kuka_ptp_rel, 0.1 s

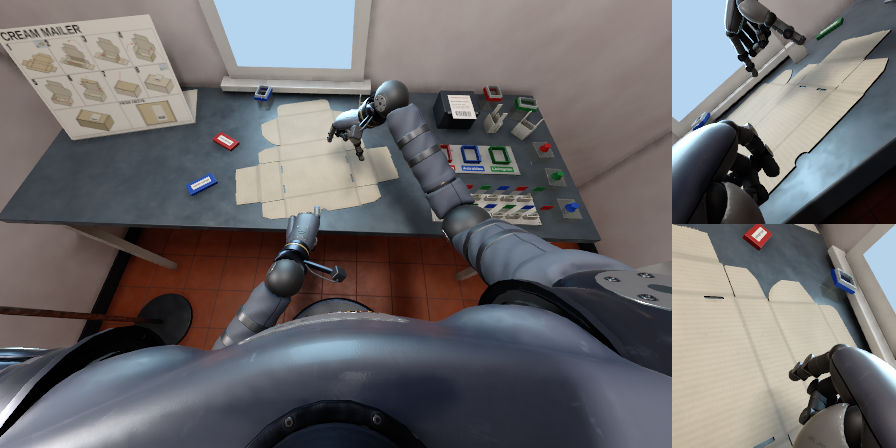R joints 37 14 -26 85 40 -77 -19, 605 -92 852, 0 0 -100, 70 72 -1, 72, tips 15 -12 123, 15 105 124, 6 44 75, -10 40 67, -21 39 60. L joints -16 13 -41 123 -31 -51 35, 380 19 786, 36 -10 -93, -89 25 -38, 27, tips 16 -17 108, 16 -75 107, 6 -43 74, -10 -40 65, -21 -39 59. Torso joints 695. Base. Camera 110 -7 1385, 42 -5 -90, -12 -99 0

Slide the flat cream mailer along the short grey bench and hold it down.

R: PTP_REL {A1 1.73, A2 -0.34, A3 -2.47, A4 -3.79, A5 3.41, A6 2.22, A7 -3.52}
R: GRIP(71.6)
L: PTP_REL {A1 -0.04, A2 0.00, A3 -0.12, A4 0.17, A5 -0.14, A6 -0.15, A7 0.00}
L: GRIP(27.9)
